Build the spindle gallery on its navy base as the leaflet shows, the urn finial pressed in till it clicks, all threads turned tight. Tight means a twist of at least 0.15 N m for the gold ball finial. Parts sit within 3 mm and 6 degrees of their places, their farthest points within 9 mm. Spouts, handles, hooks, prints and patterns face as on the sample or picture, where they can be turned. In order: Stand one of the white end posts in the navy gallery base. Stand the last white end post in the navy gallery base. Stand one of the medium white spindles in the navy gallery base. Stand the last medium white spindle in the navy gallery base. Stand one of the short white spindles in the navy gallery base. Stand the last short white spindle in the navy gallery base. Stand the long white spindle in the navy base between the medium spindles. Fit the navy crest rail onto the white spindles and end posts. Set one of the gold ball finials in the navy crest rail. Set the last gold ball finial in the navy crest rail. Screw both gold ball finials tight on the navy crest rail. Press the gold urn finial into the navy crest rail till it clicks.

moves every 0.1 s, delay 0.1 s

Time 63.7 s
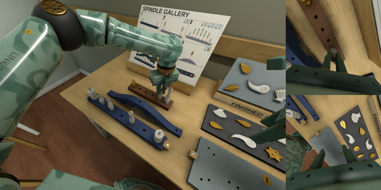C550 R571563273500600501581500558056e630524235 L522595333500600500596500527015e454519315 E513550

L496472493500502500500
L493467486500504500500
L486469473500506500500
L481475462499509500500
L477483455499510500500
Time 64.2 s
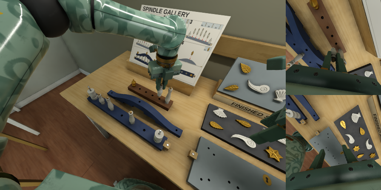C550 R571563273500600501581500558056e630524235 L518581327500600501598499521015e448510313 E513550

L476489452499510501500
L475496451499510501500
L475502451499510500500
L478510457499509500500
L483517466499508501500
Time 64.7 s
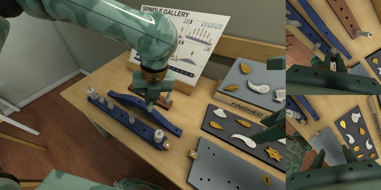C550 R571563273500600501581500558056e630524235 L505576303501600501600499503015e435501310 E513550

L490520479499506501500
L495518490499505500500
L498511496
hold
hold
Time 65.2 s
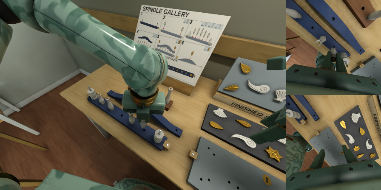C550 R571563273500600501581500558056e630524235 L500585293500600500600500492015e435504311 E513550

hold
L502508499
L503516499
L502517499
L501514499
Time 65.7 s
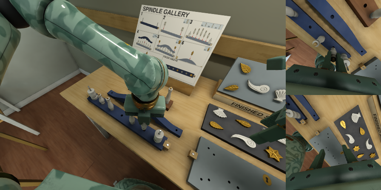C550 R571563273500600501581500558056e630524235 L501589292500600500600500492015e437506312 E513550

L500512499
L500510499
L500510499
L500511499
L500508499
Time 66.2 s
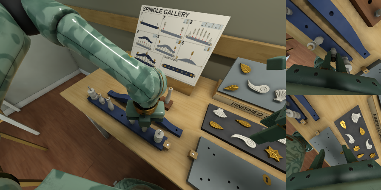C550 R571563273500600501581500558056e630524235 L502595292500600500600500492016e439510314 E513550

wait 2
L500504499
L500501499500500500510
L500501499500500500505
L500498500
L499490500
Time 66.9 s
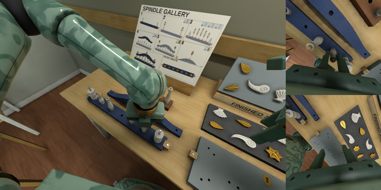C550 R571563273500600501581500558056e630524235 L502595292500600500600500492020e439510314 E513550

L500482500
L501477501
L504474504500500500522
L511476513500502500500
L519479523500504500500
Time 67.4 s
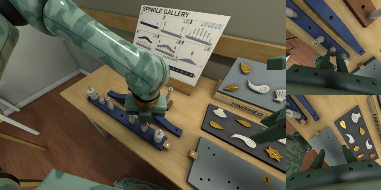C550 R571563273500600501581500558056e630524235 L502586293500600500600500492020e437505312 E513550

L527484532500505500500
L532487538500505500500
L533490540500505500500
L533492540501506500500
L532494539501506500500
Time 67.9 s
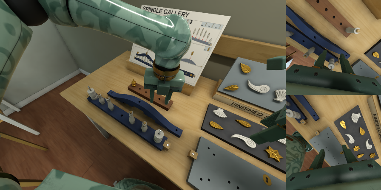C550 R571563273500600501581500558056e630524235 L517577310500600499599500484042e446506312 E513550

L530495535501505500500
L523497527501504499500
L515498518
L506499509
hold
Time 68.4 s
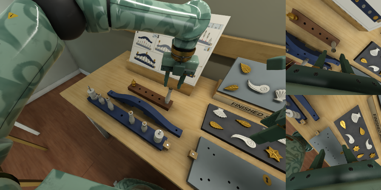C550 R571563273500600501581500558056e630524235 L530575326500600499597500475042e460512312 E513550

L500500500501501500500
hold
hold
L499506499
L498513500
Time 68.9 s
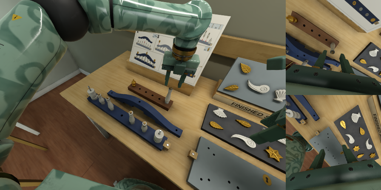C550 R571563273500600501581500558056e630524235 L531575327500600500597500475042e460512312 E513550

L498519500
L498521500
L499518499
L500513499
L500506499
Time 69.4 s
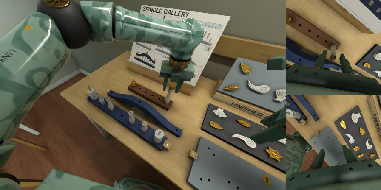C550 R571563273500600501581500558056e630524235 L530584327500600500597500475042e460518313 E513550

hold
hold
L500500500500500500460
L500500500500500500460
L500500499500500500466
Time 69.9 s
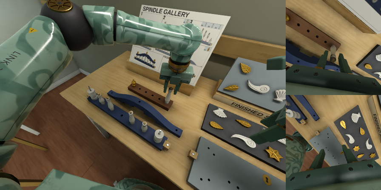C550 R571563273500600501581500558056e630524235 L530586327500600500597500475019e460519314 E513550

hold
L499498499
L499490500
L499480500
L495468498
L489461496
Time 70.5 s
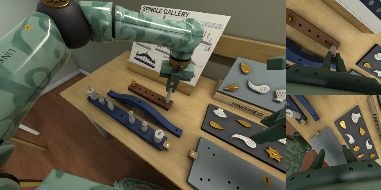C550 R571563273500600501581500558056e630524235 L530582327500600500597500475015e459516313 E513550

L477461492
L465467487
L455477484
L450486483
L448494482
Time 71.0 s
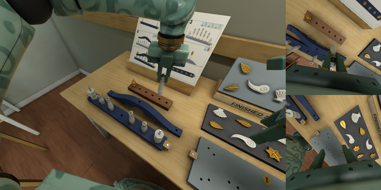C550 R571563273500600501581500558056e630524235 L516564323501600501597500475015e443504311 E513550

L447500481
L446504481
L448508482
L454515484
L461521486
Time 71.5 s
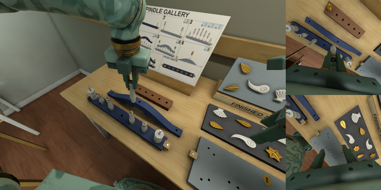C550 R571563273500600501581500558056e630524235 L488564314501600501597500475015e415502306 E513550

L475522490
L488519495
L496512498
hold
hold
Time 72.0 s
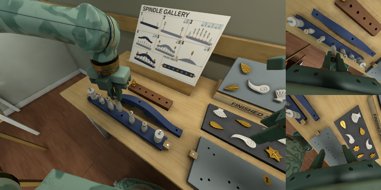C550 R571563273500600501581500558056e630524235 L476574310500600500597500475015e404508304 E513550

hold
L500507500
L500514501
L499518500
L499518500
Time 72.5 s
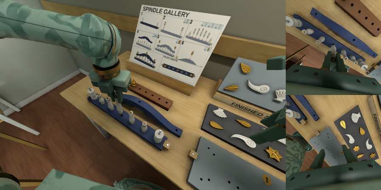C550 R571563273500600501581500558056e630524235 L476578310500600500597500475015e404510305 E513550

L500514499
L500509499
L500508500
L500509499
L500509499
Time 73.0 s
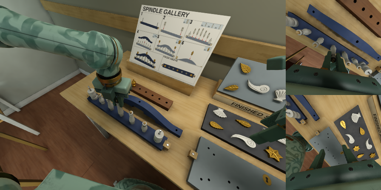C550 R571563273500600501581500558056e630524235 L476585310500600501597501475015e405514307 E513550

L500509499
L500507499
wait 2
L500504499
L500501499499500499510
L500501499499500499505
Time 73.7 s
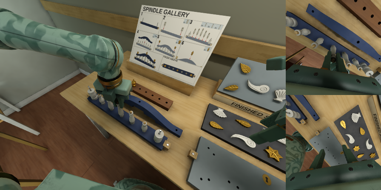C550 R571563273500600501581500558056e630524235 L476586310499600501597501475015e405515308 E513550

L500501500
L500499500
L500497499
L500490499
L500481500
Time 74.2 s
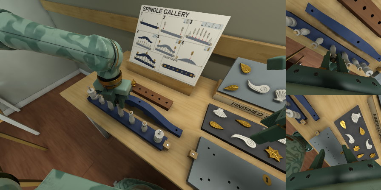C550 R571563273500600501581500558056e630524235 L476586310500600500597500475020e405516308 E513550

L501476501500502500500
L502475501500505500500
L504481502500511501500
L507489503500516500500
L508496503500519500500
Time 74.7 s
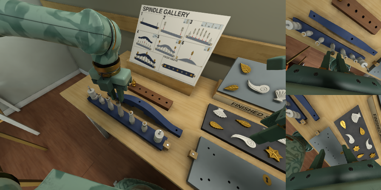C550 R571563273500600501581500558056e630524235 L477575311500600500594500466020e405510306 E513550

L508498503500519500500
L509500504500519500500
L509502504500519500500
L508503504500519500500
L508503503500519500500e506512507
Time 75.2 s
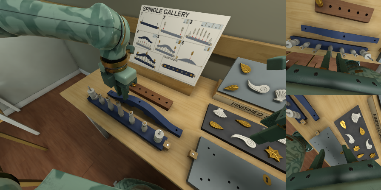C550 R571563273500600501581500558056e630524235 L481574313500600500576500435020e409512309 E513550

L508503503500519500500
L509504503500519500522
L509504503501519499500
L508505503500519499500
L507504503500519500500
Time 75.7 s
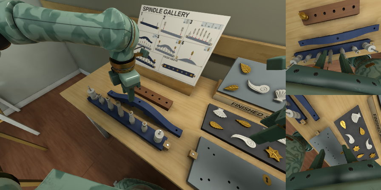C550 R571563273500600501581500558056e630524235 L486577314500600500548500412042e413518312 E513550

L507505503500519500500
L508505503500518500500
L507505503500518500500
L507505503501519500500
L507505503501519499500
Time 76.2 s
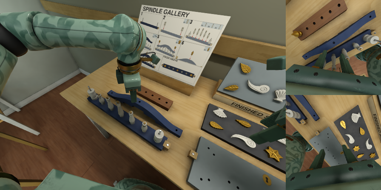C550 R571563273500600501581500558056e630524235 L490580316500600499514500401042e418523315 E513550

L507506503500519500500
L507507502500519500500
L506506502500519500500
L505507502500519500500
L505508502500519499500
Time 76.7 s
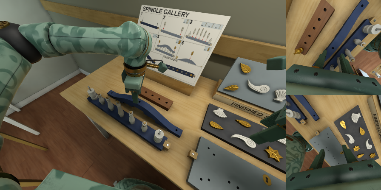C550 R571563273500600501581500558056e630524235 L494583318500600500478500402042e421529317 E513550

L504508502500519499500
L503508501500518500500
L502508500501516500500
L501505500501510500500
hold
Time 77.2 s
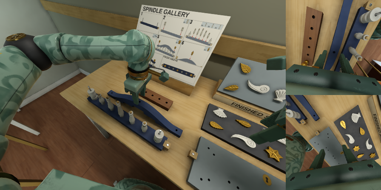C550 R571563273500600501581500558056e630524235 L496588319500600500446500416042e423536317 E513550

hold
hold
L500507498
L500515497e500514500
L500521497e500519500
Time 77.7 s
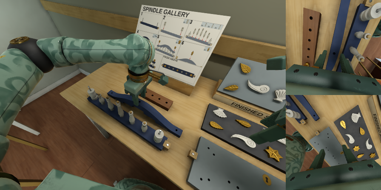C550 R571563273500600501581500558056e630524235 L496590319500600500444500417042e424537318 E513550

L500523498
L500520499
L500514499
L500507499
hold
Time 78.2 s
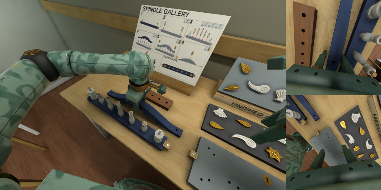C550 R571563273500600501581500558056e630524235 L496600318500600500444500417042e424545317 E513550

hold
L499499500500500500460
L499499500500500500460
L500499500500500500469
hold
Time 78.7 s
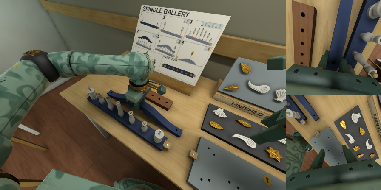C550 R571563273500600501581500558056e630524235 L496600318500600500444500417030e423546317 E513550

L500498499
L500491499
L499481500
L497469499
L494459497
L488454495
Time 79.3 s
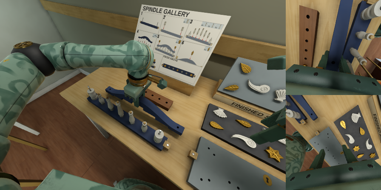C550 R571563273500600501581500558056e630524235 L496590318500600500444500417030e423540317 E513550

L482454492
L474459489
L468466486
L467477486
L472487488
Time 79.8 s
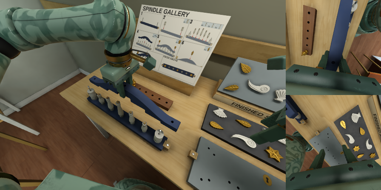C550 R571563273500600501581500558056e630524235 L483569313501600501443501418030e412524313 E513550

L481497492
L490505496
L496505498
hold
L499499499
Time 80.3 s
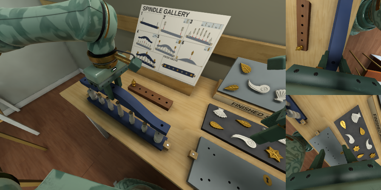C550 R571563273500600501581500558056e630524235 L476569310500600500443500418030e403523309 E513550

hold
L500500499
L500501498
L500503498
L500504498
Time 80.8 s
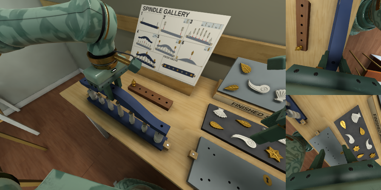C550 R571563273500600501581500558056e630524235 L475570310500600500443500418030e403523309 E513550

L500504498
L500504498
L500504498e499507501
L500504499
L500504500
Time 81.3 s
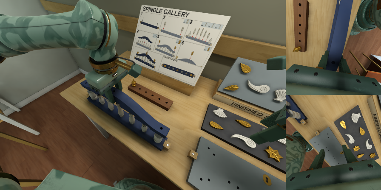C550 R571563273500600501581500558056e630524235 L476573309500600500444500417030e403526309 E513550

L500503500
L500501501
L500500500
L499500499
L499500498
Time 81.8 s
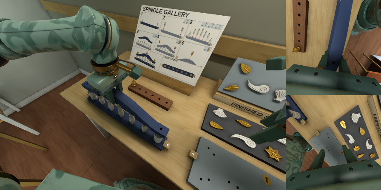C550 R571563273500600501581500558056e630524235 L476575310500600500444500417030e403528310 E513550

L499500497
L500501498
L501501499
L501502500
L501502501
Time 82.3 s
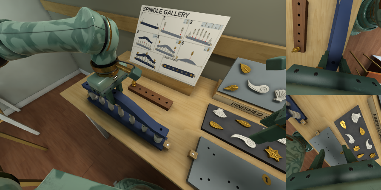C550 R571563274500600501581500558056e631524235 L476575309500600500443500417030e403528310 E513550

L500499500
hold
hold
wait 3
L500499499
L499500498
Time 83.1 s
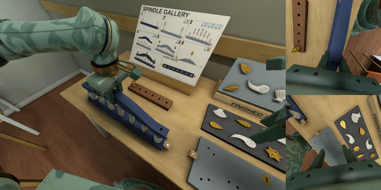C550 R571563273500600501581500558056e630524235 L476575309500600500444500417030e403528310 E513550

L499500498
L500500498
L501500498
L501499499
L501499500
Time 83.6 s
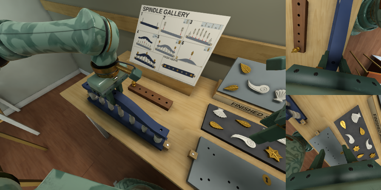C550 R571563273500600501581500558056e630524235 L476576309500600501444501417030e403528310 E513550

L501499501
L500499501
L499499501
L498499500
L498499499
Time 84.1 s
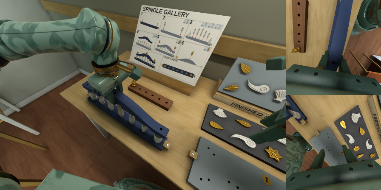C550 R571563273500600501581500558056e630524235 L476576310500600500444500417030e403528310 E513550

L498499498
L499499497
L500500497
L500502498
L501504499
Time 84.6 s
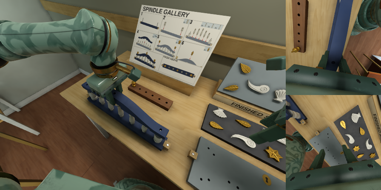C550 R571563273500600501581500558056e630524235 L475576309500600501444501417030e403528309 E513550

L500505500
L500504500
L500504499
L500504499
L500504499
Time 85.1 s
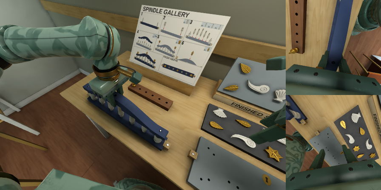C550 R571563273500600501581500558056e630524235 L476579309500600500444500417030e403530310 E513550

L500504499
L500504499
L499504500
L499503500
hold
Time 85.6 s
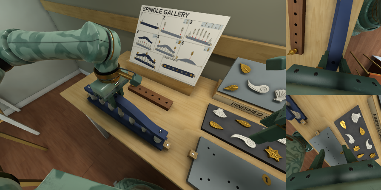C550 R571563274500600501581500558056e630524235 L476581309500600500443500418030e403532310 E513550

hold
R508502501500500500497
R518505502 L500501499500500500524
R531508503
R540510504
R547512505
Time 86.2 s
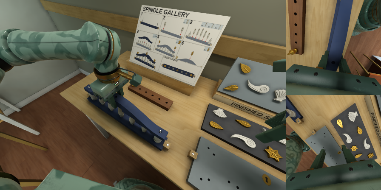C550 R578565274500600501581500558053e633527229 L476581309500600500443501418030e403532310 E513550

R549513505
R551514504 L499500500
R551514503 L499499500
R551514502
R551514500 L500498500
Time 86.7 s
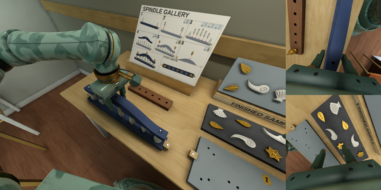C550 R605573277499600500581500558053e635534212 L476581309500600500443500418054e403532310 E513550

R551514499 L500491500
R551513498 L500483500
R551513496500500500500 L498476501
R551514494 L495473503
R551514493 L485475509
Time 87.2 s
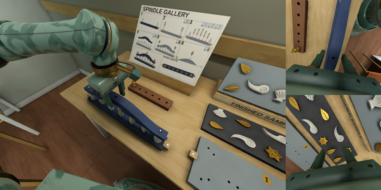C550 R633580276499600500581501558053e634536204 L475574310500600500443501418054e403527309 E513550

R551514492 L475479516
R550514491 L465485522
R549514490 L460492525
R549513489 L457498527
R550513487 L456501528
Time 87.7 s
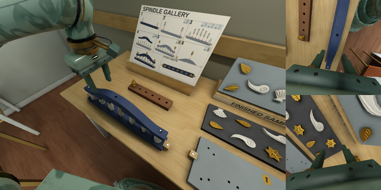C550 R660589271499600500581501558053e634537203 L461564319501600500443501418054e391524302 E513550

R549513486 L456504528
R548514485 L457505527
R546513485 L457506528
R542511486e500502528 L457506528
R532508490 L457506528
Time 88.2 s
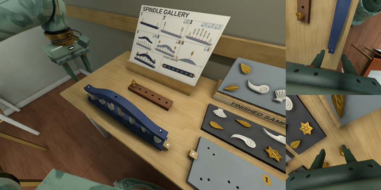C550 R686596262498600500581501558053e635539212 L437566335501600500443500418054e380530292 E513550

R522504494 L456506528
R511502498 L456506528
L456506528
L456506528
L457505528
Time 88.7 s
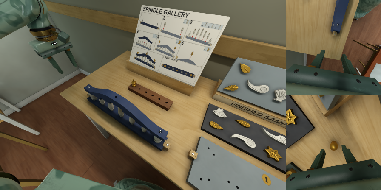C550 R696599259499600500581501558053e634540222 L414570350501600499443500418054e378534289 E513550

L460505527
L464505524
L473504518
L482502512
L491501506
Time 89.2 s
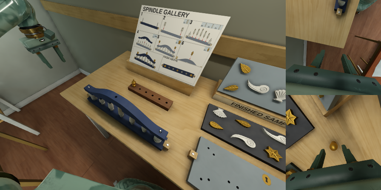C550 R696599259499600500581500558053e634540222 L394572363501600499443500418054e381536294 E513550

L498500502501500501500
hold
hold
R500506499
R501513498
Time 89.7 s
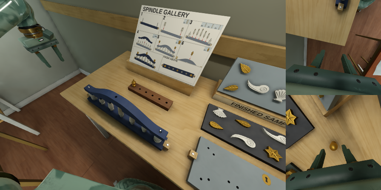C550 R696599259499600500581500558053e634540222 L392573365500600500443500418054e382536295 E513550

R501519498
R501521499
R500518499
R500512500
R500506500
